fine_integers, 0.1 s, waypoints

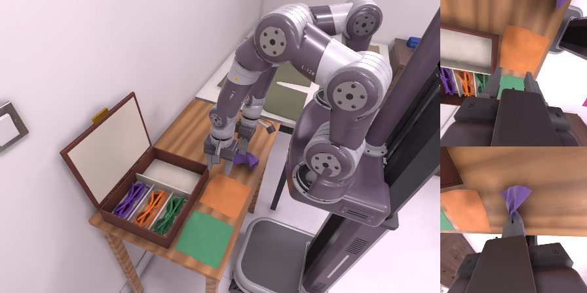R 313 -67 63, 0 23 -97, 0 -97 -23, 3. L 342 122 146, 0 0 -100, -100 0 0, 50. Base. Camera 160 667 813, 23 -67 -70, -93 -37 5
31346,-6741,6307,-29111,-21,-21,260,34244,12155,14648,22257,-22159,4,5046,0,0,0

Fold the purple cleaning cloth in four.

31203,-7497,5167,-27345,-23,11,0,34299,12228,14625,22263,-22165,2,5046,28,22,7
